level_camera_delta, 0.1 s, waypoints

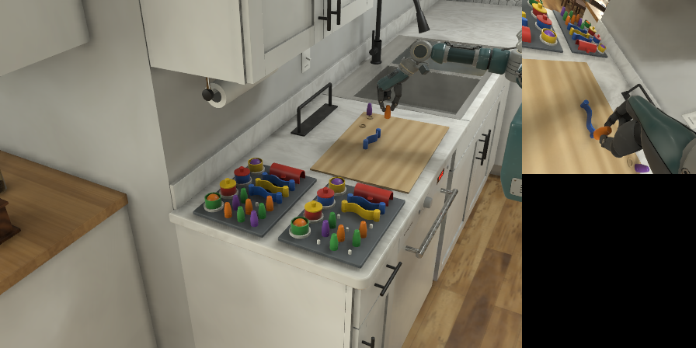R 406 820 1771, 0 100 2, -100 0 -5, 5, tips 15 32 124, 16 60 126, 7 44 64, -9 41 57, -21 41 52. Base. Camera 955, -3 52 86, 100 5 0

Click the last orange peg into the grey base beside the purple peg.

R480502451499496501495t501511497i501488497m500501499r499501499l500500499 B500500500
